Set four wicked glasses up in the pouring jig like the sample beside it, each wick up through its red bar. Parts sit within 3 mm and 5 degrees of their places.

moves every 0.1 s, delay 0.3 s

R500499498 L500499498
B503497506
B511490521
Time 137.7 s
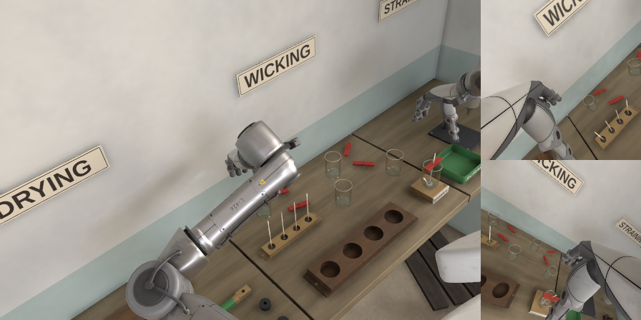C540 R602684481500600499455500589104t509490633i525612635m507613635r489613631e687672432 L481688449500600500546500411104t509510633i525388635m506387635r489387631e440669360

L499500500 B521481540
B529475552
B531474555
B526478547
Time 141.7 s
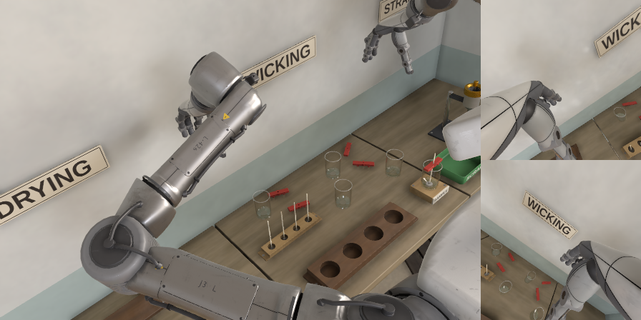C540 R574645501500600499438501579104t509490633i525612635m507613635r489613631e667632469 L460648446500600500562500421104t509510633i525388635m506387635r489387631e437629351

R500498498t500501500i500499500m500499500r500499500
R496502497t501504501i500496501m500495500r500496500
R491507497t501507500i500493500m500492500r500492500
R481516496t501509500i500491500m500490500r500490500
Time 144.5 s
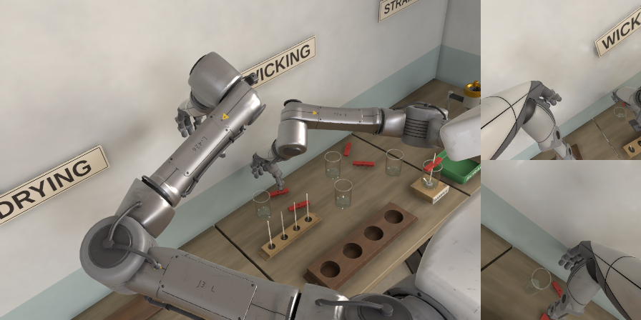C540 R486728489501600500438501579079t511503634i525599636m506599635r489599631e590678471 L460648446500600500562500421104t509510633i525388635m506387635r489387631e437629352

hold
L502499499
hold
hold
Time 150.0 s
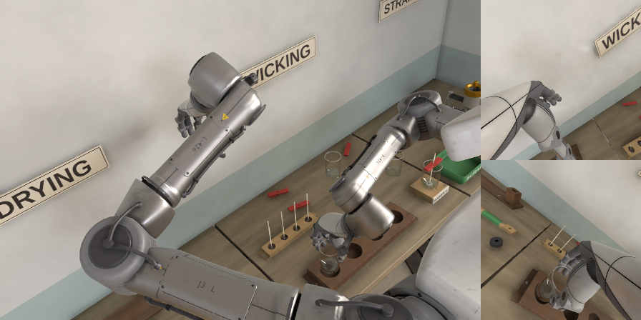C540 R525735427500600500438500579046t513518634i525580636m506580635r489575631e592670475 L460648446500600500562500421104t509510633i525388635m506387635r489387631e437629352

R501513500t500515498
R500508500t500515498
R501503499t500515498
Rt500515498
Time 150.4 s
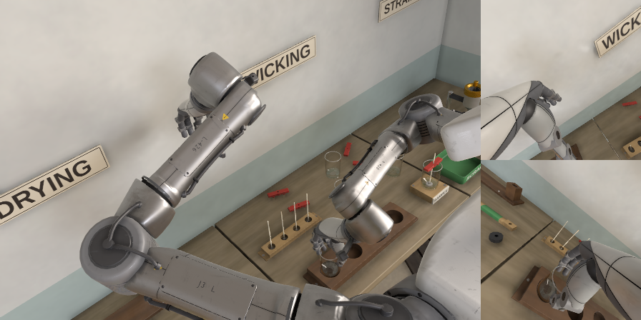C540 R525741427500600500439500579046t513518634i525580636m506580635r489575631e593673474 L460648446500600500562500421104t509510633i525388635m506387635r489387631e437629352

Rt499515498
Rt499515498
Rt500511499i500494499m500496499
R501500499t500504500i500498500m500499500
Rt500500499i500501500m500501500
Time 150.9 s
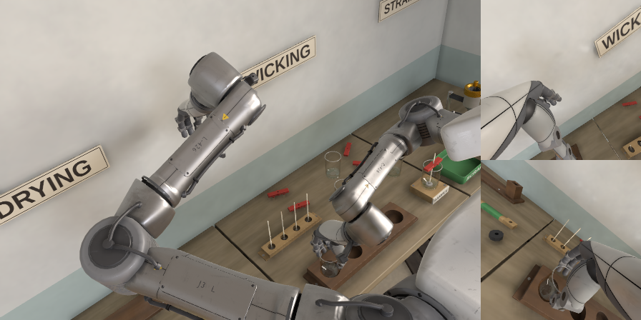C540 R525742427500600500438500579046t513518634i525580636m506580635r489575631e593674474 L460648446500600500562500421104t509510633i525388635m506387635r489387631e437629352

R501500499t500500499r500501500
Rt500499500i500501500m500501500r500502500
R500500500m500501500r500502500
R500499500t500498500i500503500m500503500r500504500
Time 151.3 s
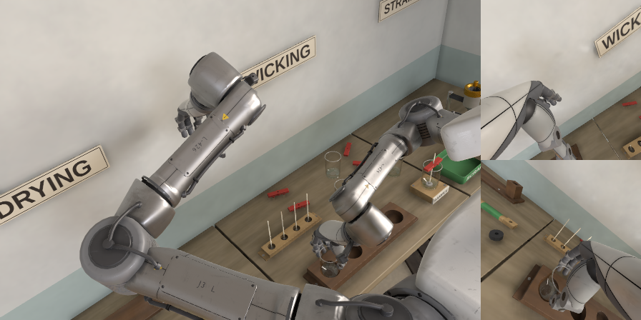C540 R525742427500600500438500579049t513516634i525581636m506582635r489575631e593674474 L460648446500600500562500421104t509510633i525388635m506387635r489387631e437629352

R501493500t499494500i500508500m500507500r500508500
R501485500t499492500i500510500m500509500r500514500
R501473501t499491500i500511500m500510500r500516500
R502464505t499492500i500510500m500510500r500514500
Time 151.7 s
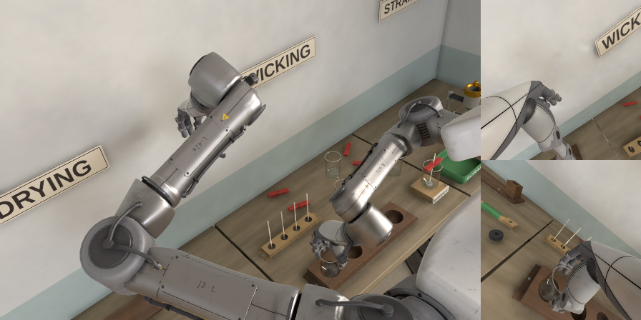C540 R525741427500600500438500579056t512513634i525585636m506585635r489580631e593673474 L460648446500600500562500421104t509510633i525388635m506387635r489387631e437629352

R507470521t499496500e521475513
R512482538e540477515
R515494548
R516501550
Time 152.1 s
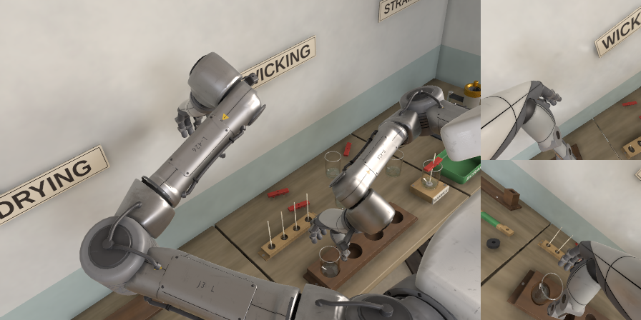C540 R526730431500600500438500579079t511503634i525598636m506598635r489598632e596665478 L460648446500600500562500421104t509510633i525388635m506387635r489387631e437629352

R516504550
R515504549
R515503549500500500500
R515503549
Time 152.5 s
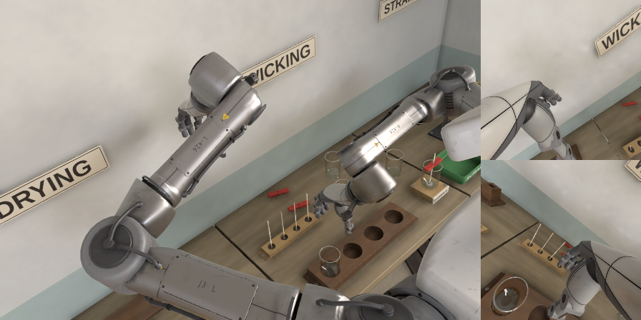C540 R533729451500600500438500579080t511503634i525599636m506599635r489599631e616656482 L460648446500600500562500421104t509510633i525388635m506387635r489387631e437629352

R515503550
R515504549
R514503546
R513503541
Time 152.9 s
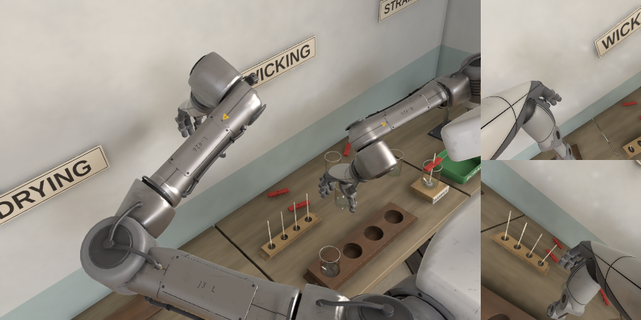C540 R539731472501600500438501579080t511503634i525599636m506599635r489599631e632650481 L460648446500600500562500421104t509510633i525388635m506387635r489387631e437629352

R509501530
R506500519
R502500508
hold
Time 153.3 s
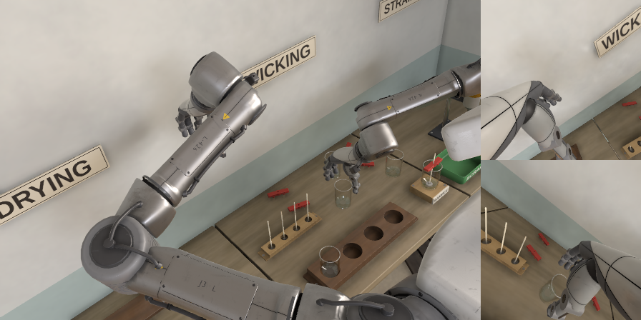C540 R545733489500600499438501579080t511503634i525599636m506599635r489599631e640647480 L460648446500600500562500421104t509510633i525388635m506387635r489387631e437629352

R500499498
hold
hold
hold
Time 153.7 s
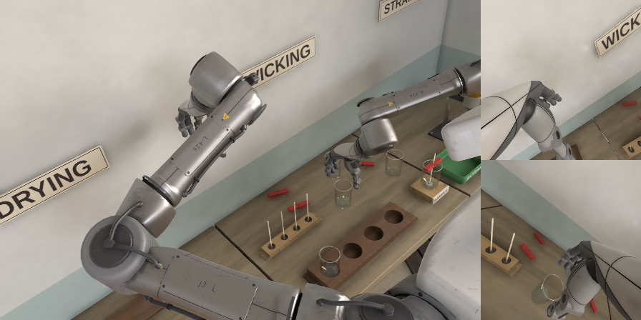C540 R545733492500600500438500579080t511503634i525599636m506599635r489599631e641647480 L460648446500600500562500421104t509510633i525388635m506387635r489387631e437629352

hold
R499499498
hold
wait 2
Lm500501500
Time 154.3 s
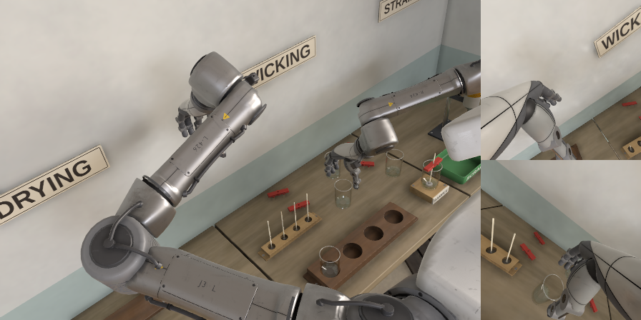C540 R545733492500600500438500579080t511503634i525599636m506599635r489599631e641647480 L460648446500600500562500421104t509510633i525388635m506387635r489387631e437629352

Li497500500m499516499r500509501
Li494500500m498543486r499540495
Li493500500m500557462r500565467
Li495500500m502543450r501554447
Lm502519463r502524454
Lr501504477
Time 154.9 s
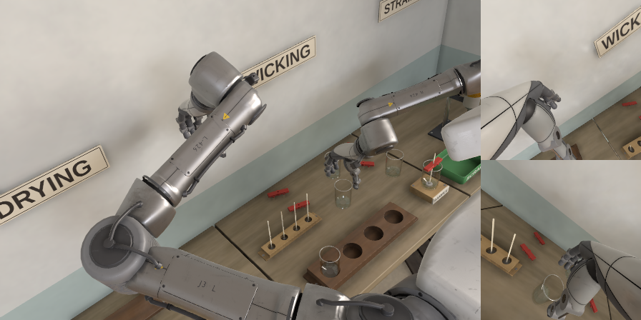C540 R545733492500600500438500579080t511503634i525599636m506599635r489599631e641647480 L460648446500600500562500421089t509510633i520388635m505422626r488418629e437629352

Lr500501492
Lr500499495
hold
Lr500499498
